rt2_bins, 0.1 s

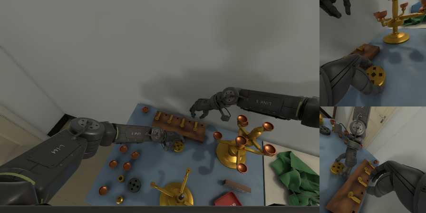R 504 -181 182, 0 0 -100, 34 94 0, 18, tips 13 24 104, 20 54 105, 5 54 105, -9 34 56, -18 33 50. L 412 -95 28, -31 -28 -91, -66 75 0, 53, tips 13 -8 105, 20 -73 106, 5 -73 105, -8 -34 49, -17 -33 44. Base. Head 0 54. Camera 128 -2 790, 58 0 -82, 0 -100 0

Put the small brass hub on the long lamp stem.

0 128 128 128 128 128 128 198 128 128 128 128 128 128 128 128 128 128 128 128 128 128 128 124 129 138 128 128 121 135 128 128 128 128 128 128 128 128 128 128 128 128 128 128 128 128 128 128 128 128
